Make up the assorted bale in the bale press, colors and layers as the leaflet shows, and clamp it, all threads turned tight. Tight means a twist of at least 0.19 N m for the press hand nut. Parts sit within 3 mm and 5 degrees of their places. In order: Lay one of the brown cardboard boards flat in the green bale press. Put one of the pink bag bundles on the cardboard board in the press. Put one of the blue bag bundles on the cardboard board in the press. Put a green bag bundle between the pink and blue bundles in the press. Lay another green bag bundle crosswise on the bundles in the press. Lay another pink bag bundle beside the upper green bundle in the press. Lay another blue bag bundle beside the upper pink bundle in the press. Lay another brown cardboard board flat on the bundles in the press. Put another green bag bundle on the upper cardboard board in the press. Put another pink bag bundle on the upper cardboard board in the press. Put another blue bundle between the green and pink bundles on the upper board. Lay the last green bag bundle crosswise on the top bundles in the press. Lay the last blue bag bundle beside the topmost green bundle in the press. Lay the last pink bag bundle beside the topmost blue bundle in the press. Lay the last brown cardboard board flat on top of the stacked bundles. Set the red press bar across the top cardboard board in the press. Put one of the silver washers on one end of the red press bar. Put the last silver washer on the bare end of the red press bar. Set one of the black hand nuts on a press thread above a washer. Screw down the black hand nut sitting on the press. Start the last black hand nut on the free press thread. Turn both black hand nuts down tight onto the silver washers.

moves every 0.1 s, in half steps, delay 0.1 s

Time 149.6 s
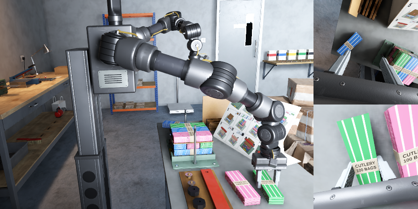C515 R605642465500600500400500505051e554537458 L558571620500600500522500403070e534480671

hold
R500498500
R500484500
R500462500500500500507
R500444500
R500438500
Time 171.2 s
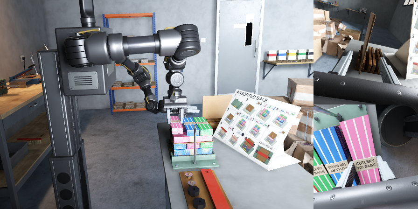C515 R525605546500600500400500494050e532506493 L568617642599514505505500400062e478566678

R500520500 L544506503e523496479
R500516500502500499500 L544506503
L539506503
L533502504
R500500500 L519502502
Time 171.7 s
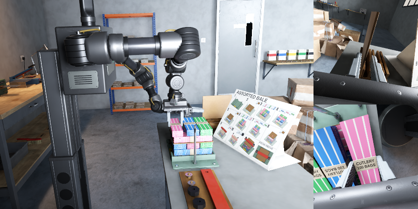C515 R525608546500600500400500495050e532509493 L577619643599513505505500400022e483565674

hold
L502500499
hold
hold
R500500500500500500512
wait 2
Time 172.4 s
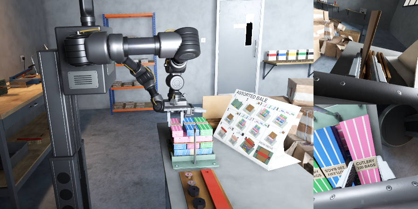C515 R525608546500600500400500494050e532509493 L580619643599514505505500400022e484565673

hold
hold
hold
R499498498500500491500
R497496499500500478500
R497492499502500468500
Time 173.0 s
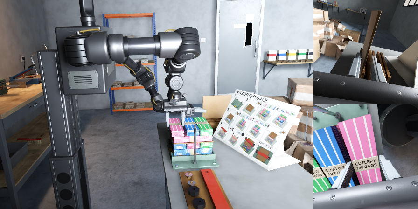C515 R525608546503600500400503495062e532509494 L580619643599514505505500400022e484565673

R498490501503500465500 L498500501500498500500
R500490500503500474500
R503496501500500487500
R507498501
R512500501
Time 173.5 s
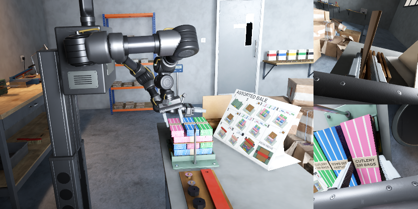C515 R525606546523597502403523495062e531507499 L579619643599514506506500400022e484566673

R513500498
R511500499
R507500501
hold
hold
